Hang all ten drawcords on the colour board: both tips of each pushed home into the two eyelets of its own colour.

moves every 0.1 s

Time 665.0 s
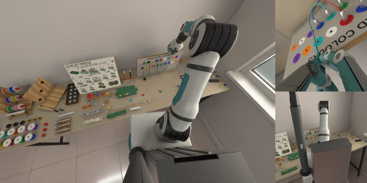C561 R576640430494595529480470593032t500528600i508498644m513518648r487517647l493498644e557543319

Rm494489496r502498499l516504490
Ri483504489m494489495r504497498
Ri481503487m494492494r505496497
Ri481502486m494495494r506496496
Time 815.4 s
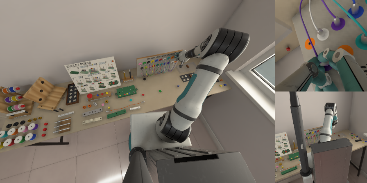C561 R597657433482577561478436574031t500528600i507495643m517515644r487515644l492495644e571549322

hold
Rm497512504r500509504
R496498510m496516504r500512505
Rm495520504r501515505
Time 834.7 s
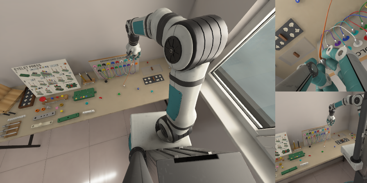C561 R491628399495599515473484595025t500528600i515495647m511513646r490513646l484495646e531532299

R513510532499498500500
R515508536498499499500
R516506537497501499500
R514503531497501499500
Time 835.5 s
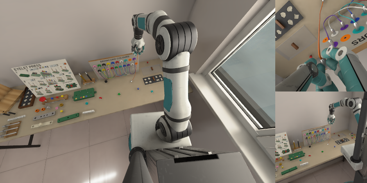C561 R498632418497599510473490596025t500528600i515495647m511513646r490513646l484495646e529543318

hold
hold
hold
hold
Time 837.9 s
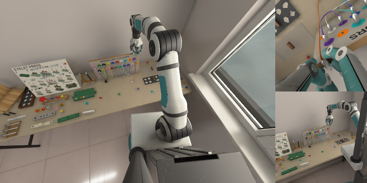C561 R495638427499600504473496596040t500528600i515495647m517522647r483523647l484495646e525554330

hold
Rm499499500
hold
hold
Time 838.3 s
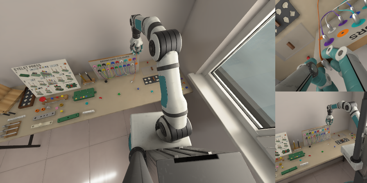C561 R495638427499600504473496596038t500528600i515495647m516521647r484522646l484495646e525554330

hold
hold
hold
hold
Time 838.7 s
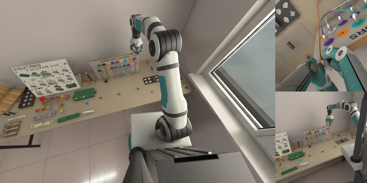C561 R495638427499600504473496596038t500528600i515495647m516521647r484522646l484495646e525554330

hold
hold
R501500499503500501500
R501500498507500502500
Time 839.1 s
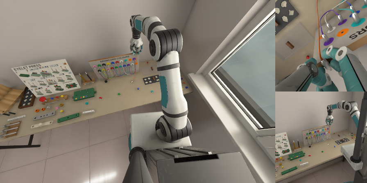C561 R495639427498600507473493596038t500528600i515495647m516521647r484522646l484495646e526553329

R502500497509500503500
R502501497509500503500
R502502498509501502500
R501501498510501502500
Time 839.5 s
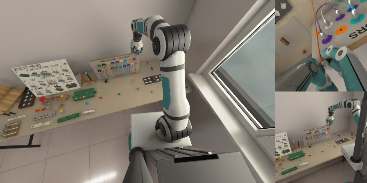C561 R495639427495598520474479594038t500528600i515495647m516521647r484522646l484495646e527547323

R501501498509501503500
R501500498508500502500
hold
R501499499
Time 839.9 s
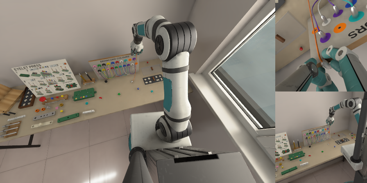C561 R495640427492595529475470592038t500528600i515495647m516521647r484522646l484495646e529543318

hold
hold
Ri491503498m496495500r504495500l509503499
Ri484506492l514504494
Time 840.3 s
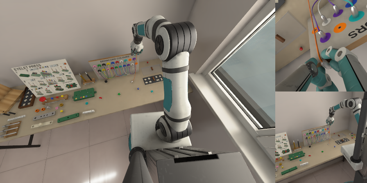C561 R495640427492595529475470592035t500528600i511496646m514519647r486520647l487496646e529543318

Ri484506491l515505493
Rl512504493
Ri483505487m498498499r503497499l513503492
Ri482504486m497497499r504496499l518502488
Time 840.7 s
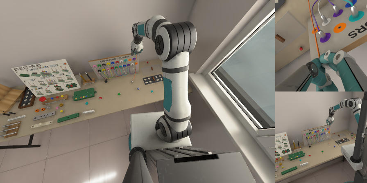C561 R495640427492595529475470592031t500528600i506500643m513517647r487517647l492500644e529543318

Rm496496498r505495498l519501486
Rm495495498r506495498l520499486
Rr506495497l521497486
Rm494497498r507497497
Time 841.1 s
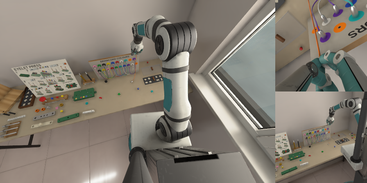C561 R495640427492595529475470592028t500528600i506499643m513515647r488515647l493499644e529543318

hold
hold
Rm499503500r500503500
R501499498m499505500r500505500
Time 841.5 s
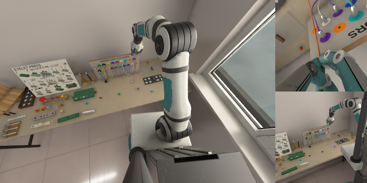C561 R495640427492595529475470592029t500528600i507499643m513515647r487515647l493499644e529543318

R502494495501500501500m498506499r501507500
R504489490503500501500m498506499r502506500
R508490477505500501500m497503499r504504500
R511495465507499502500m498498500r504499499
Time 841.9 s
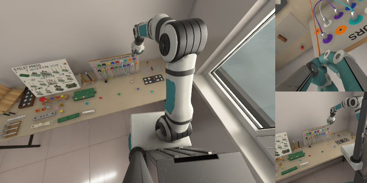C561 R497637420491593534475465590035t500528600i507499643m511521646r489522647l493499644e531538312

R511502460509499501500
R510511462509499499500
R505525475507499494500
R501536489505500490500
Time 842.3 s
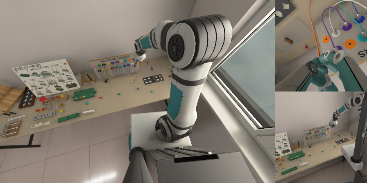C561 R500644409495589546471455585032t500528600i507499643m510519646r491520646l493499644e533532300

R497542497504500488500
R496542499504500488500
R496540502504500489500
R498538505503500490500
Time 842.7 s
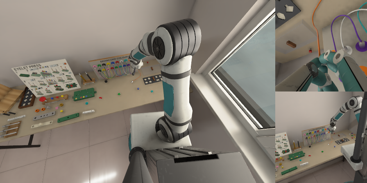C561 R499663409510586550464456582031t500528600i507499643m510519646r491520646l493499644e525538309

R500533512502500494500
R501526518501500497500
R501516519
R499507516
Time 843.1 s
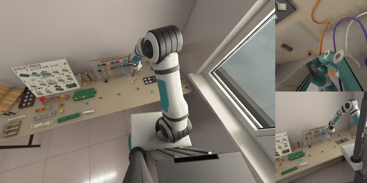C561 R499673416514585551462457582032t500528600i507499643m510519646r491520646l493499644e520546319

R499501508
hold
hold
hold
